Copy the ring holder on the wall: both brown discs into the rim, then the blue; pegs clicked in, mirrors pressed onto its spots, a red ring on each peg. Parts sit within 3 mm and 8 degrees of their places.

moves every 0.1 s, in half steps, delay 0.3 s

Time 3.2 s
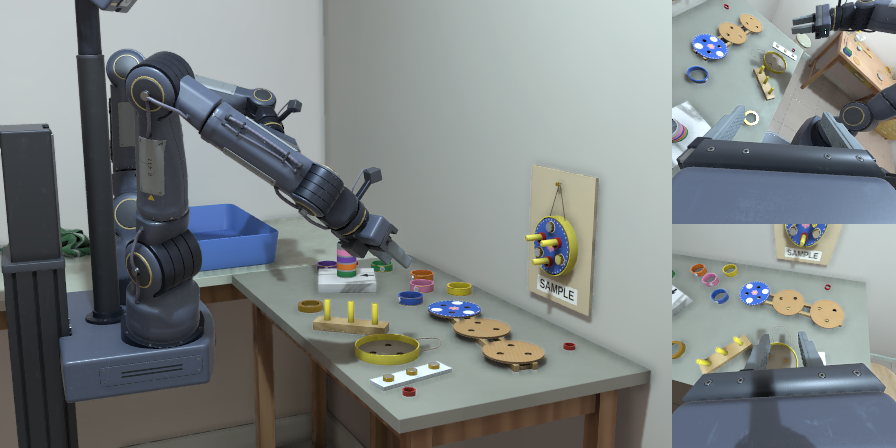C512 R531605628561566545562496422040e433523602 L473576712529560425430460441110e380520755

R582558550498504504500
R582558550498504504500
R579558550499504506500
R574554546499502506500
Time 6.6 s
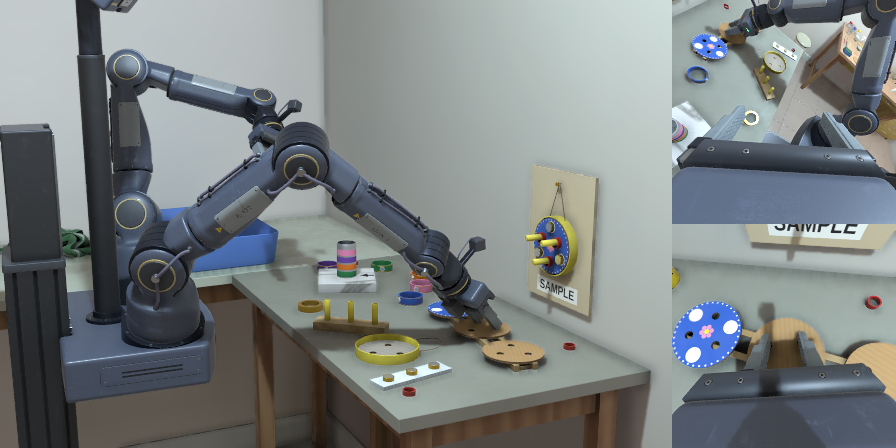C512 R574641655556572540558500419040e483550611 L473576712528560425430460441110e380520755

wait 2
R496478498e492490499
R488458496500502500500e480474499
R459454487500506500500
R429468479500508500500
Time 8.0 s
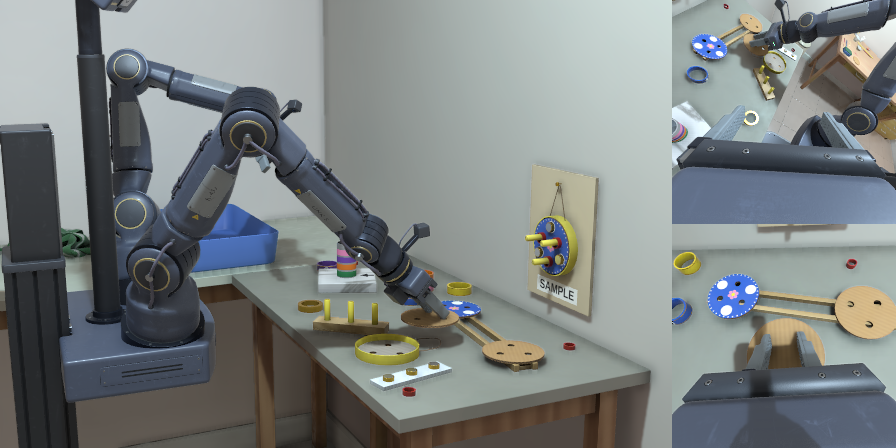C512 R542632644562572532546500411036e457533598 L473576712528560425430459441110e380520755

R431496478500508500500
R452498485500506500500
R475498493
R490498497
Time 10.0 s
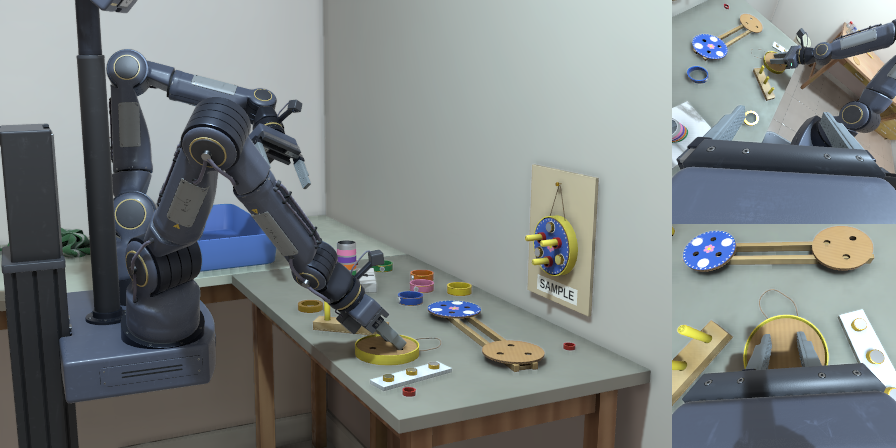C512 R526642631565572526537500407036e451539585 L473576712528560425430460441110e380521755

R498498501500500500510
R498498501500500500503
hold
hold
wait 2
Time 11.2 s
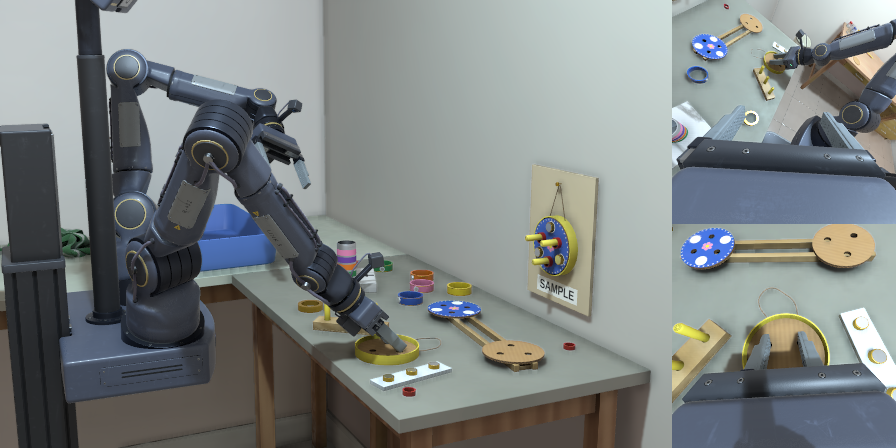C512 R526643631564572526538500407039e451539585 L473576712528560425430460441110e380521755

R535454490500498500500
R563470482
R587486478500496500500
R594494478500496500500
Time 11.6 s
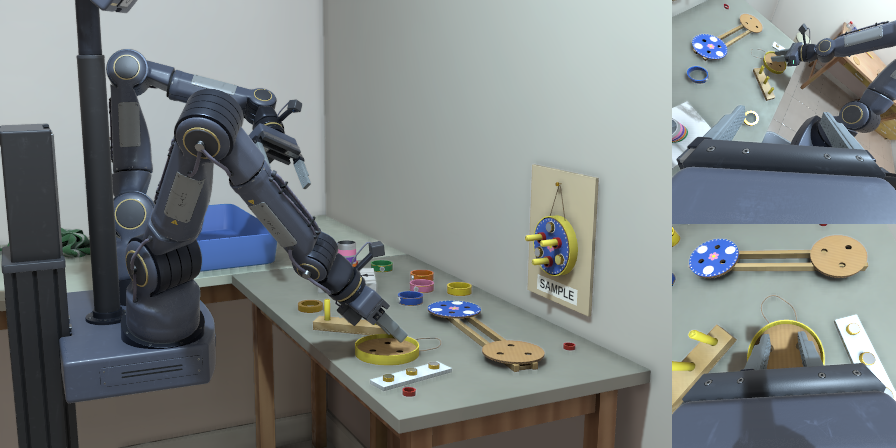C512 R527636630565572526538500407039e447534588 L473576712528560425430460441110e380521755

R595496475
R598494473500498500500
R596494474500496500500
R595496475
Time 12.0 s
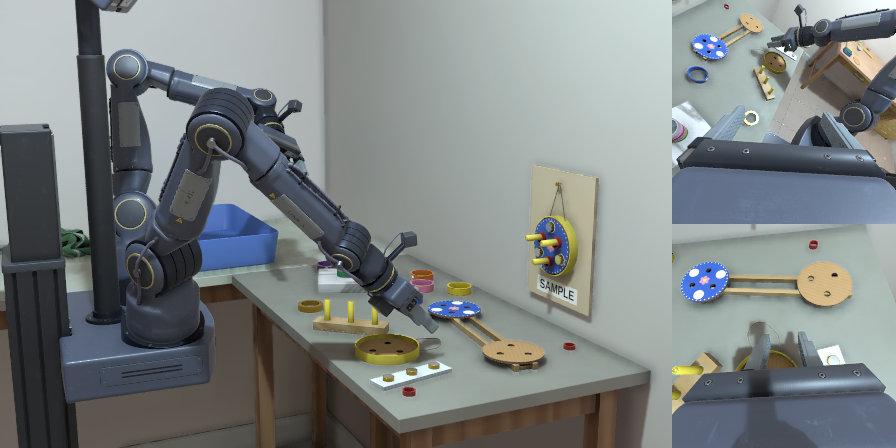C512 R546632626563572528540500408039e456537591 L473576712528560425430460441110e380521755

R584496477499498498500
R575496481499498498500e544538501
R554496486e532532497
R536496489e522522499
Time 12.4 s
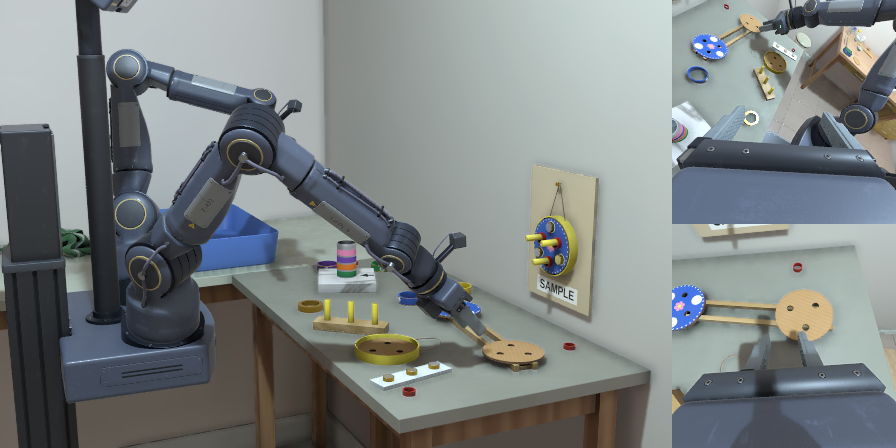C512 R563632621562572529542501409039e465542593 L473576712528560425430460441110e380521755

R517496496e511510502
R504496499e506504501
Re501500502
hold
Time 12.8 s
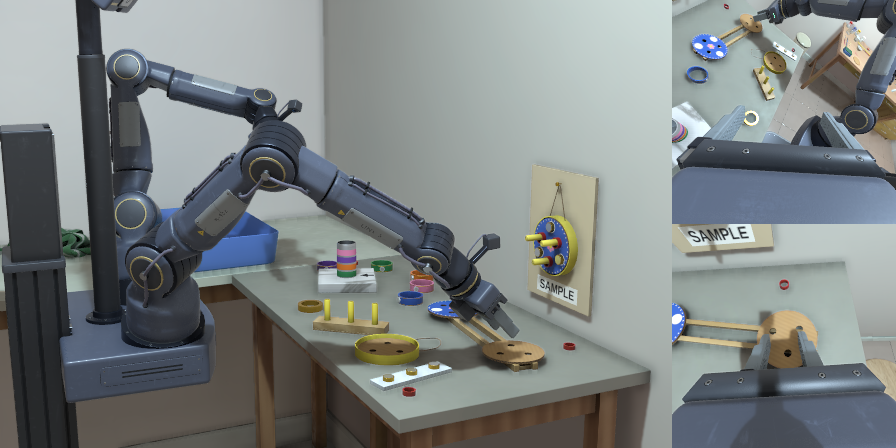C512 R576632618562572530543500410039e473548593 L473577712528560425430460441110e380520755

hold
R510508508
R522520514500498500500
R529528516
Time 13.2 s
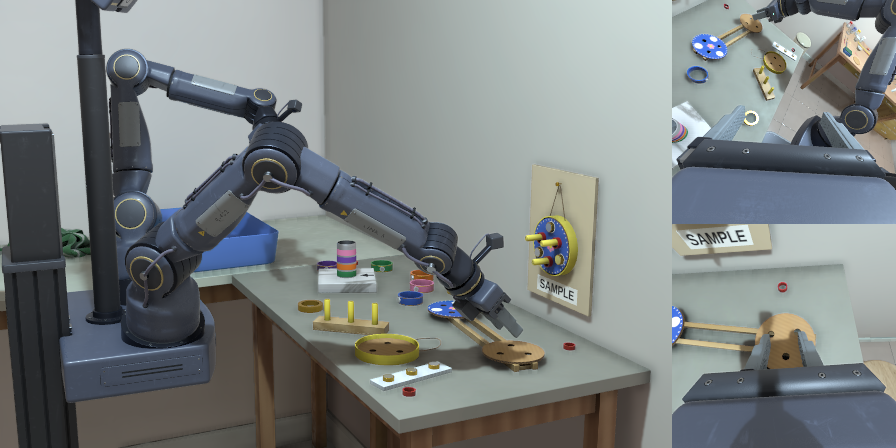C512 R577632618563572530543500410039e473549594 L473576712528560425430460441110e380520755

R528528515
R518522512
R506518505
R500516500
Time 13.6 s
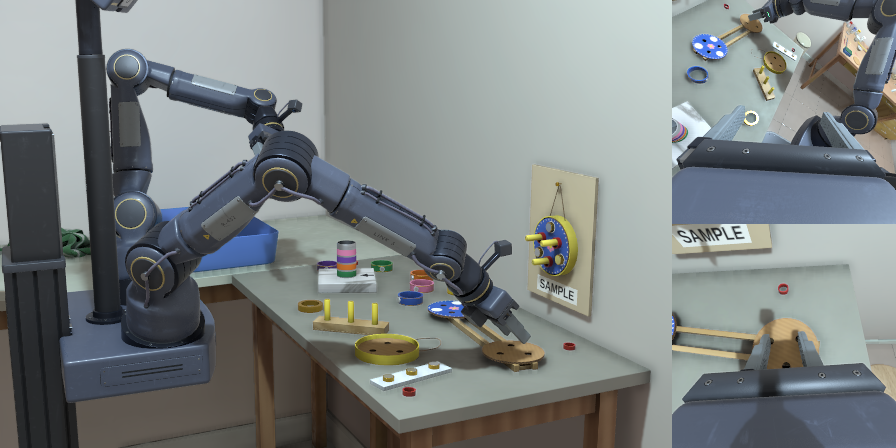C512 R582637621562572530544500410039e479554595 L473576712528560425430460441110e380520755

R498516501
R498510501
hold
R497498500
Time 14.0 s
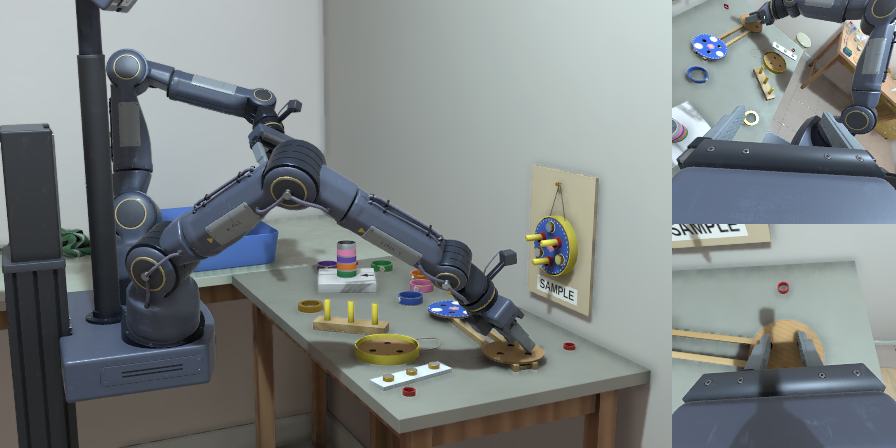C512 R583640621562572530544500410039e480556596 L473576712528560425430460441110e380520755

R497498500502500499494
hold
hold
hold
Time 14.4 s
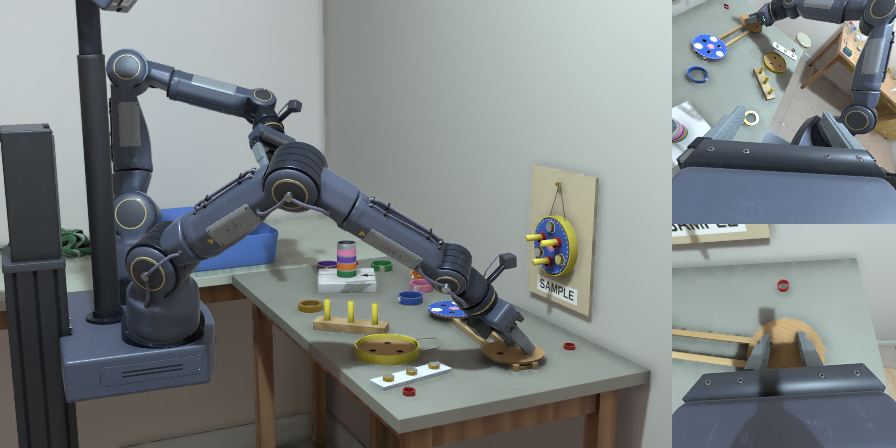C512 R583641621562572530544500410039e481557595 L473576712528560425430460441110e380520755

hold
hold
R498498501500500500495
hold
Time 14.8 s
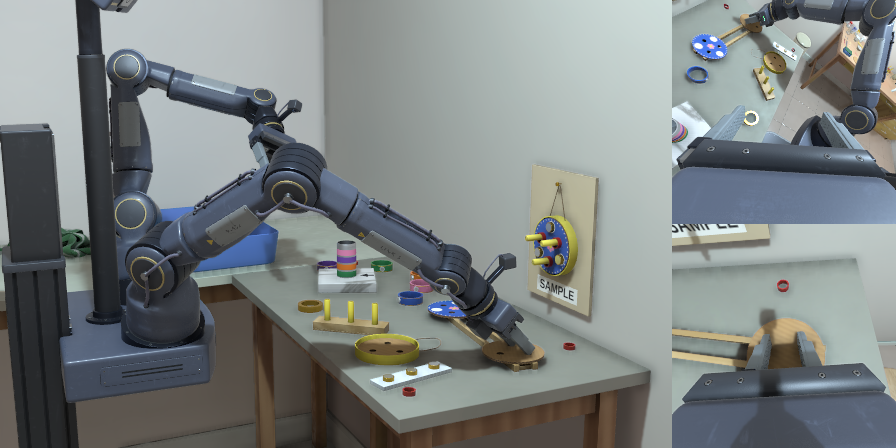C512 R583641621563572531544501410037e481557595 L473576712528560425430460441110e380520755

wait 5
R497476502
R488458501
R460452502499502498500
R427468500
R400480500500502500500
R387488499501504502500
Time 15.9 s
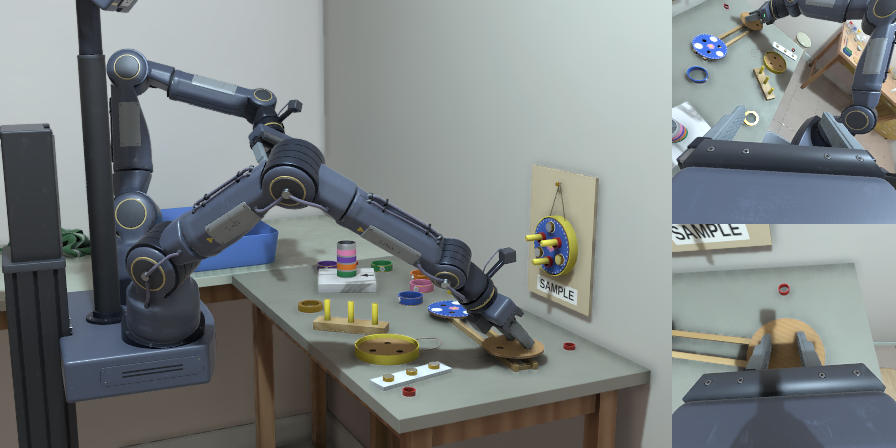C512 R583637621563572531543501410037e479555595 L473576712528560425430460441110e380520755

R380492499
R384494498500502500500
R384496498500502500500
R382494500500504500500
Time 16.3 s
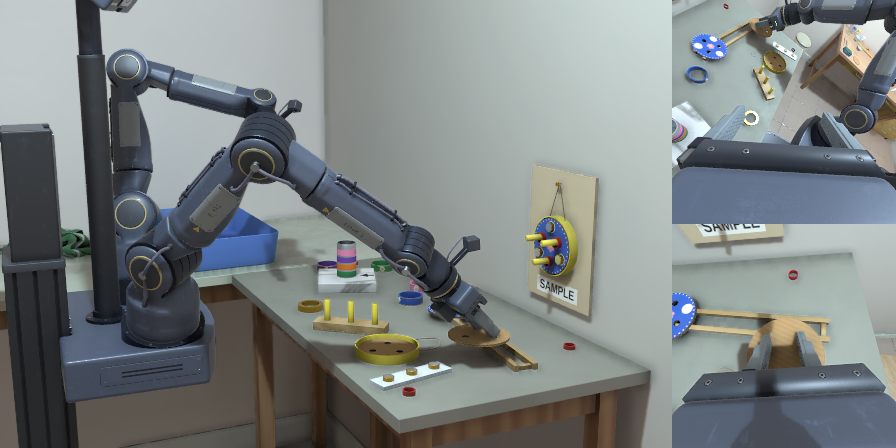C512 R561633621564572529541500409037e462541591 L473576712528560425430459441110e380520755

R390494499
R404496499
R427496500501502502500
R451496500
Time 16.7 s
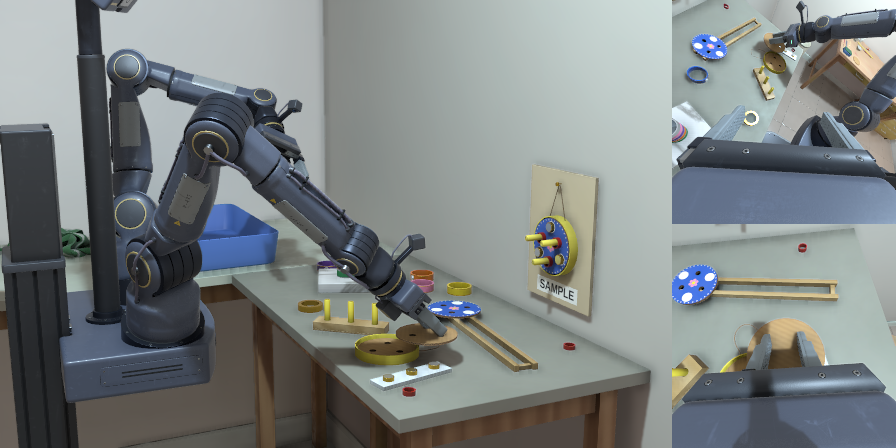C512 R541632621564571527539500408037e449536587 L473576712528560425430459441110e380520755

R476498500500500500500
hold
R498498501
hold
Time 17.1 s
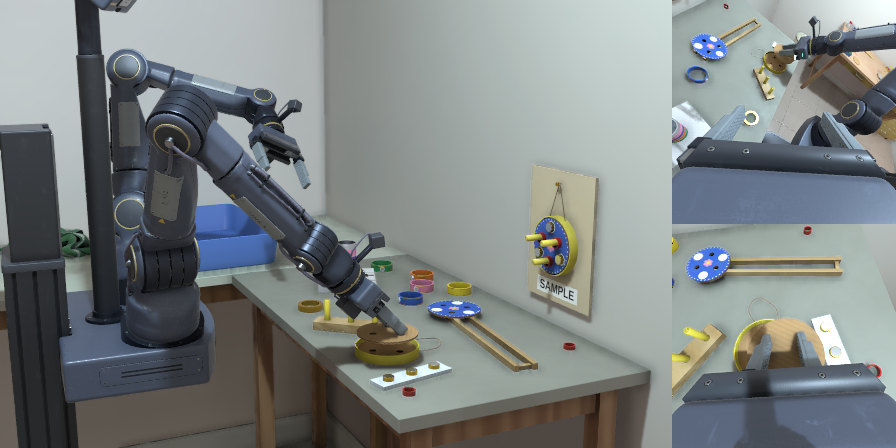C512 R525631621564572526538500407037e437533584 L473576712528560425430459441110e380520755

R500498503
R500506514
R504512529
R507518541
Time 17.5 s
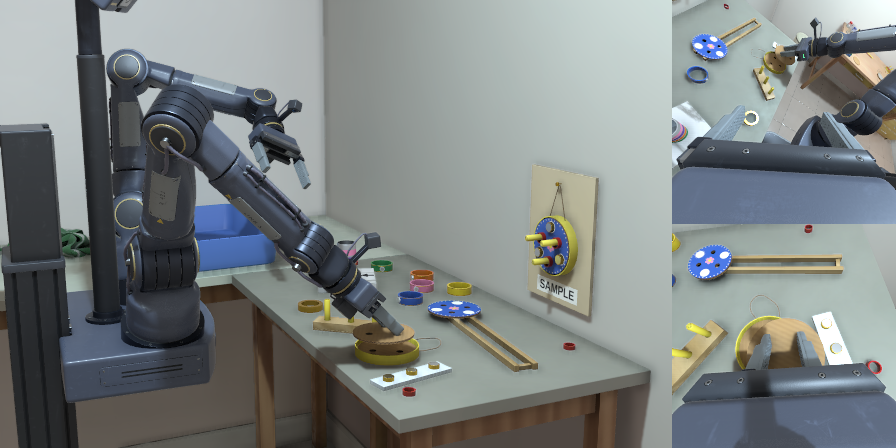C512 R524631621564572527538500408037e436533584 L473576712528560425430460441110e380520755

R509522545
R507522534e542508512
R502518520e529508506
R499516508e519512496
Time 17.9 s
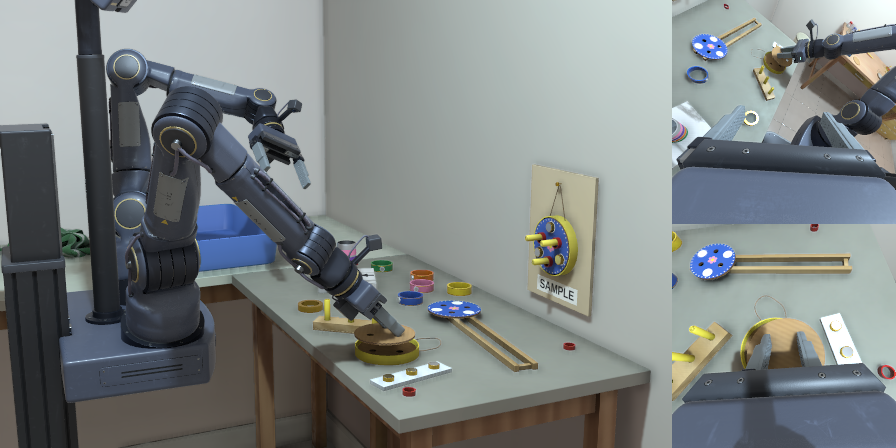C512 R525634626564572527538500408037e441534585 L473576712528560425430460441110e380520755

R498520501e517518486
R499520498e516518484
R498518501e514518488
Re507510493
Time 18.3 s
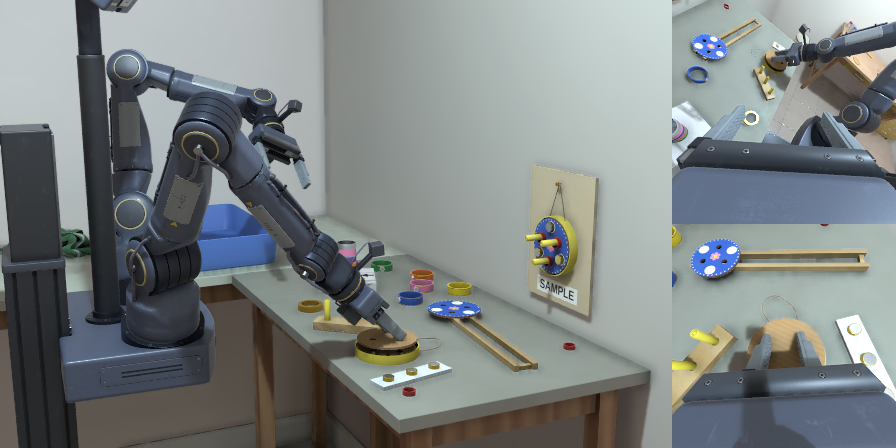C512 R526639631564572527538500408037e448537584 L473576712528560425430460441110e380520755

R497502500
hold
hold
R498498501500502500510
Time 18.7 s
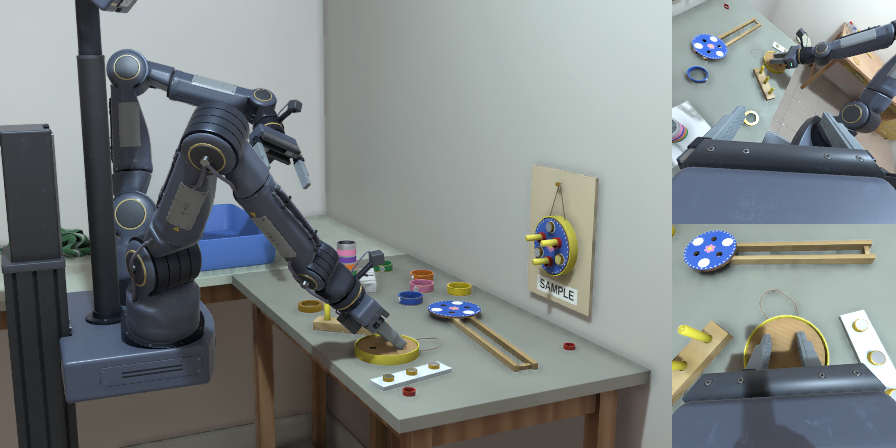C512 R526642631564572527538500408037e450540583 L473576712528560425430459441110e380520755

R498498501500502500503
R498498501500500500500
hold
hold
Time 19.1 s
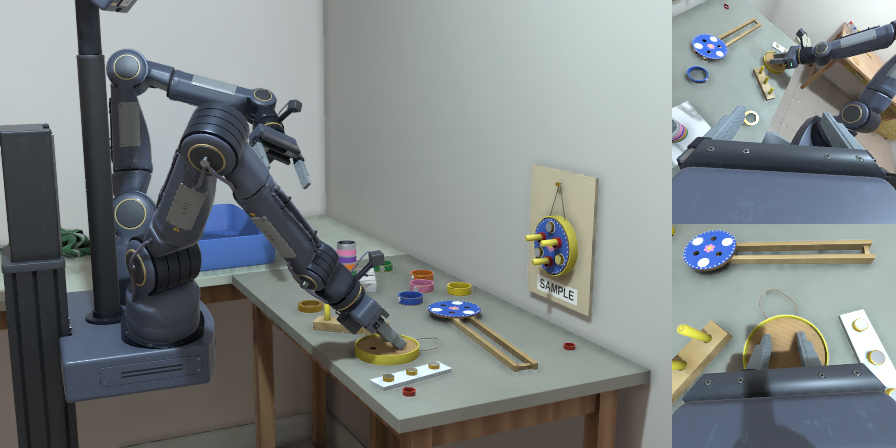C512 R526642631564572526538500407037e450540583 L473576712528560425430460441110e380520755

hold
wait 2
R497490500
R498480501
R502466510
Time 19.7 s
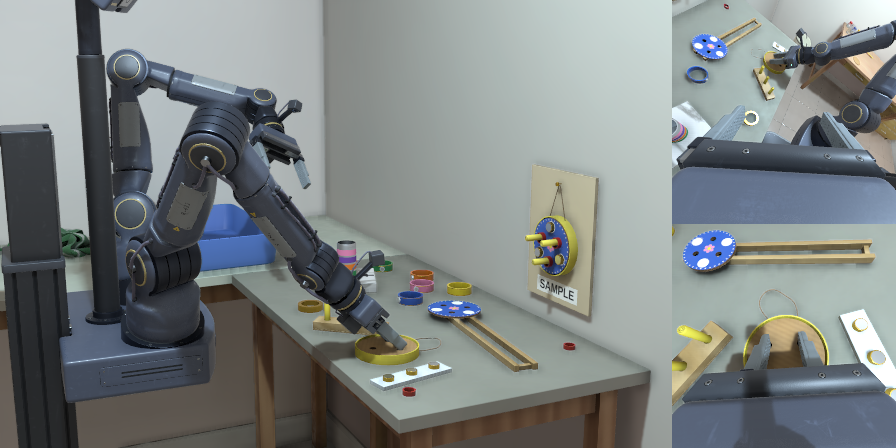C512 R526642631564572526538500407040e450540583 L473576712528560425430460441110e380520755

R509458523500502500500
R524464552500506500500e518474553
R536480575500508500500
R543494589500508500500
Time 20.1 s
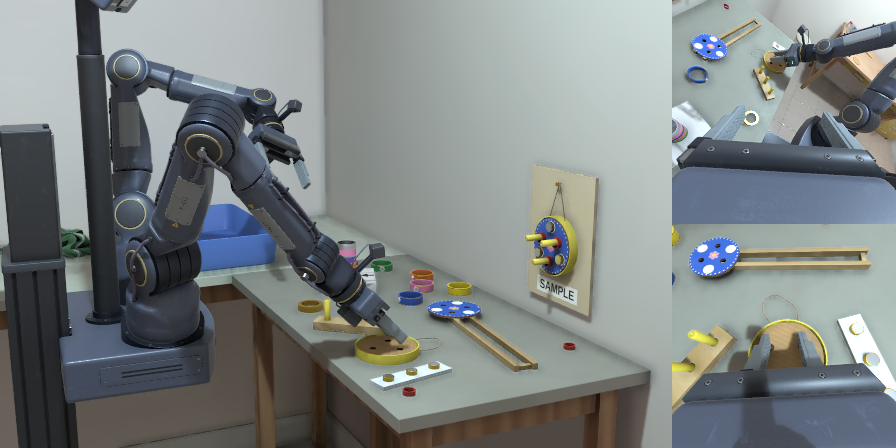C512 R527638632564572526538500407040e449537585 L473576712528560425430460441110e380520755

R546494593499508498500
R544492594500510500500
R542490595500510500500
R544490597500510500500e558514569
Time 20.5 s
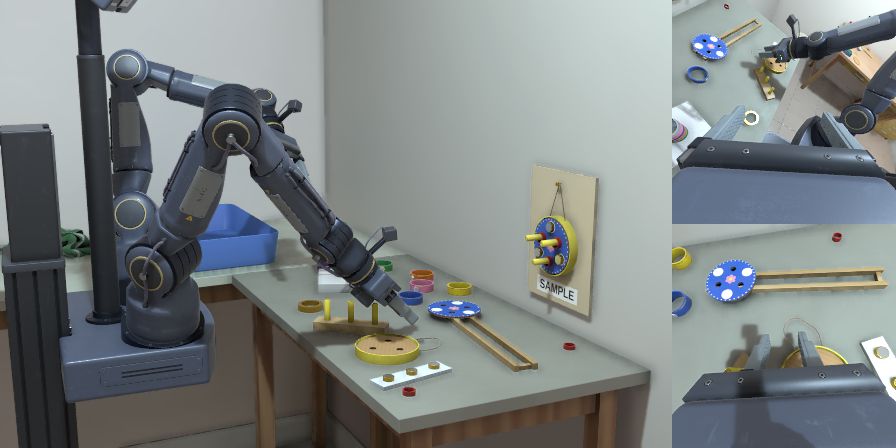C512 R535634647566572523532501405040e456534596 L473577712528560425430460441110e380521755

R543492592500508500500
R542492588499508498500
R535494573499508498500
R526492558
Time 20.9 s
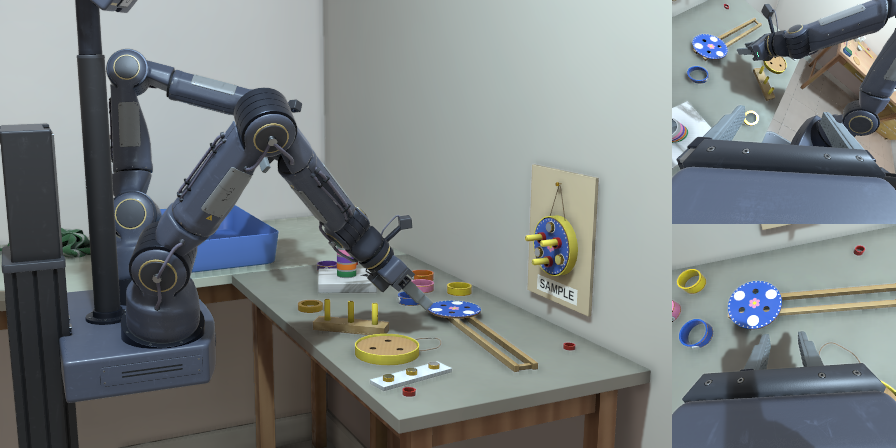C512 R545632669567572518525500403040e471537613 L473576712528560425430460441110e380520755

R518494539502504499500
R508496519
hold
R499498498500500500500
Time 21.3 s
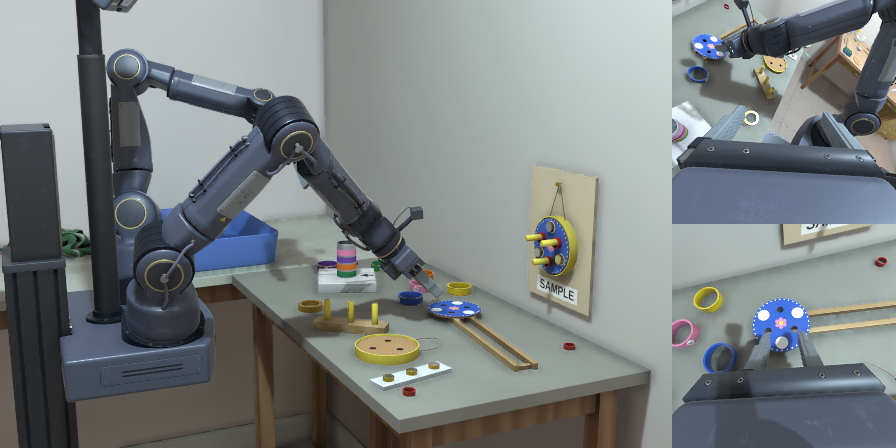C512 R551632680568572515522500402040e477540620 L473577712528560425430460441110e380520755

hold
hold
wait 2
R499498498
hold
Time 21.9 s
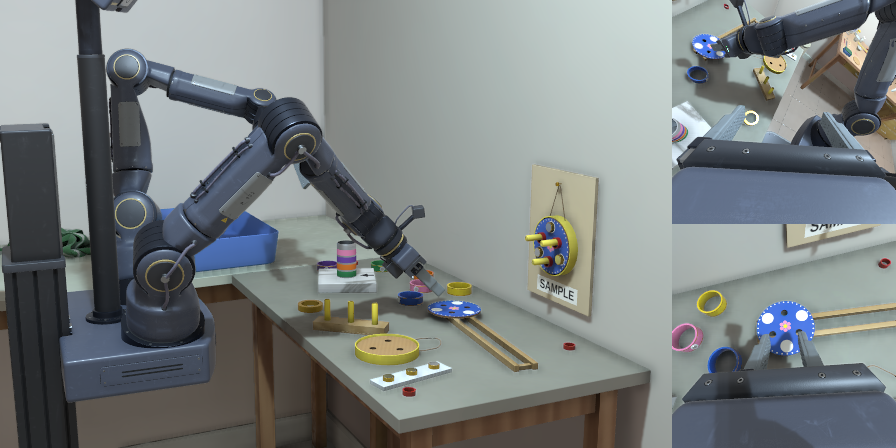C512 R552631682568572514521500402040e478541622 L473576712528560425430460441110e380520755

hold
R512510499
R526520502
R532528504
R529526506
R520524503
R508520501
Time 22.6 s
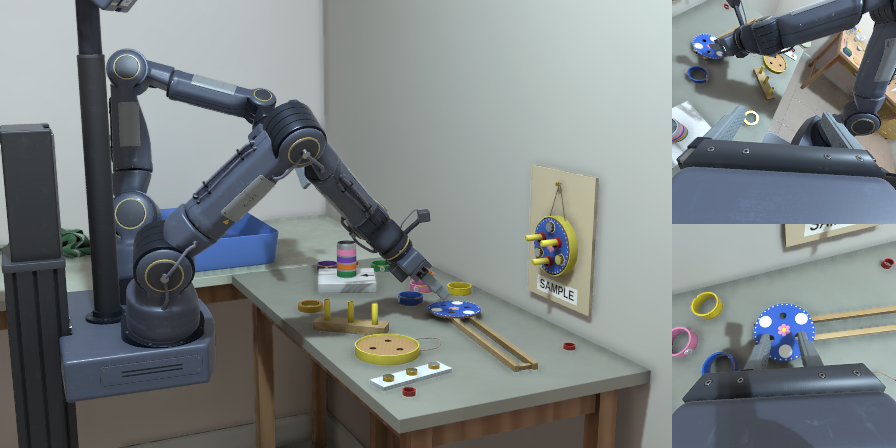C512 R556635682568572514521500402040e481544623 L473576712528560425430460441110e380520755

R502518499
R500514500
R497510500
hold
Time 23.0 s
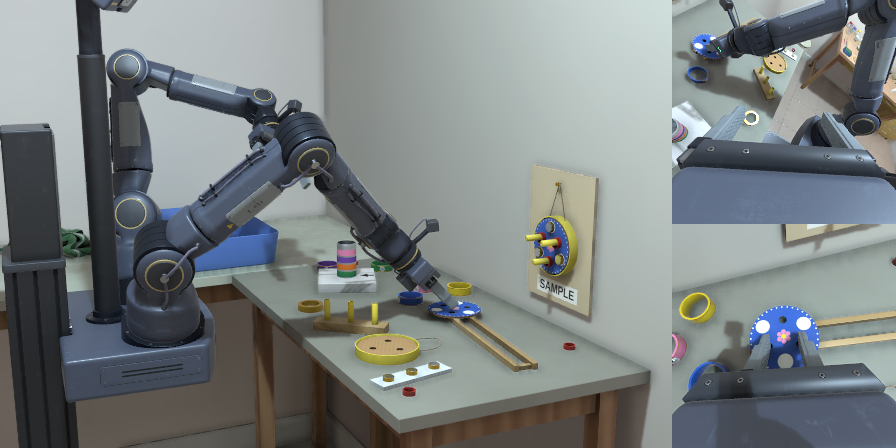C512 R559640683568572514521500402040e485548625 L473576712528560425430460441110e380520755

hold
R499498498500500500493
hold
hold
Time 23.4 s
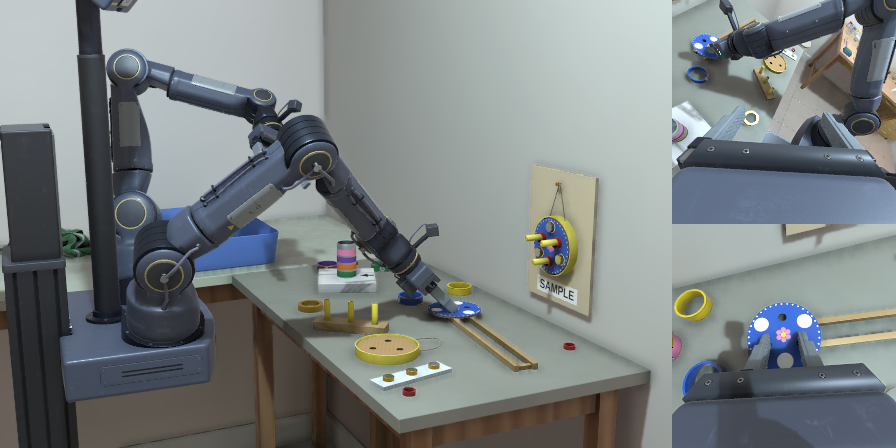C512 R559641683568572514521500402040e485549625 L473576712528560425430460441110e380520755

hold
R498498501
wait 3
R496480498
R494460495500502500500
